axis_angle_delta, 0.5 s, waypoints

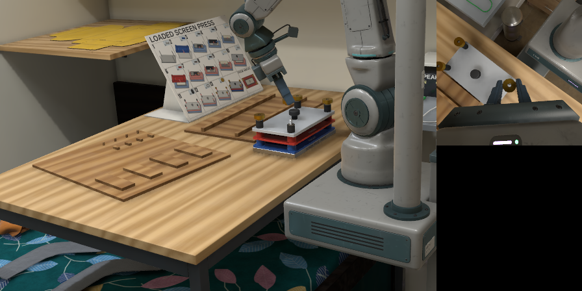R 333 -87 1000, -31 -28 -91, -68 74 0, 29. Base. Camera -539 1342 1461, 58 -75 -33, -80 -59 -7

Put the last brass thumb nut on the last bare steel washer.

position: -0.2 -0.3 -2.5; rotation: 0.27 -0.01 0.96 0.2; gripper: 0.0
base: 0.0 0.0 0.0
